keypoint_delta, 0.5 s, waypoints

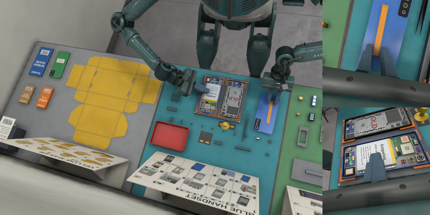R -41 1147 488, 80 55 -24, -29 -1 -96, 0. L 224 1154 423, -13 87 -48, -96 1 28, 17. Base. Camera 1178, -19 92 34, 98 20 0

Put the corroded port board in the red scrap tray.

R500508501499505506497505498 L450471530498497494498497494 B500500500
